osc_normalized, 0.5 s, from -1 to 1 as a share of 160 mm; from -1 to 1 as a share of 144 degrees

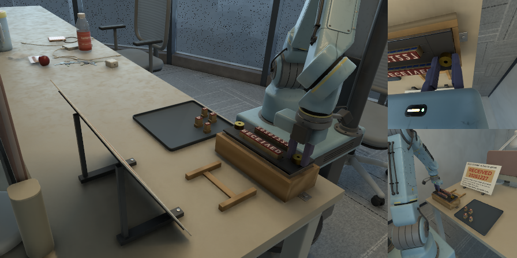R 398 310 836, -1 -1 -100, -4 100 0, 23. Camera 931 608 1211, -54 -69 -49, -80 59 5

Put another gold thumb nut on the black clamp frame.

[0.059, -0.046, -0.002, -0.002, -0.001, -0.421, 0.62]
